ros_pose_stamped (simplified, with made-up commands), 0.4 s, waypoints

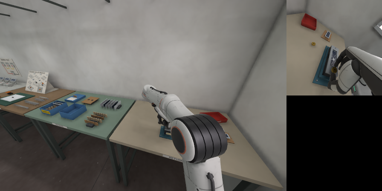R 569 79 64, -2 -4 -100, -34 -94 5, 16, tips 24 40 155, 24 93 157, 9 62 105, -14 57 94, -31 56 84. Base. Camera 32 171 576, 88 14 -45, 15 -99 0
pose: {position: {x: 0.5693, y: 0.0788, z: 0.0638}, orientation: {x: 0.985, y: -0.172, z: -0.007, w: 0.022}}
gripper: {position: 0.0156}
thumb: {thumb_x: 0.0241, thumb_y: 0.0405, thumb_z: 0.1546}
index: {index_x: 0.0241, index_y: 0.0930, index_z: 0.1570}
middle: {middle_x: 0.0092, middle_y: 0.0617, middle_z: 0.1053}
ring: {ring_x: -0.0142, ring_y: 0.0568, ring_z: 0.0938}
little: {little_x: -0.0307, little_y: 0.0559, little_z: 0.0842}
base: {forward: 0.0000, left: 0.0000, turn_left: 0.000}

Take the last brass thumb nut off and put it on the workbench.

pose: {position: {x: 0.5692, y: 0.0787, z: 0.0641}, orientation: {x: 0.985, y: -0.171, z: -0.007, w: 0.022}}
gripper: {position: 0.0077}
thumb: {thumb_x: 0.0252, thumb_y: 0.0446, thumb_z: 0.1529}
index: {index_x: 0.0259, index_y: 0.0844, index_z: 0.1550}
middle: {middle_x: 0.0092, middle_y: 0.0617, middle_z: 0.1033}
ring: {ring_x: -0.0142, ring_y: 0.0578, ring_z: 0.0918}
little: {little_x: -0.0297, little_y: 0.0559, little_z: 0.0832}
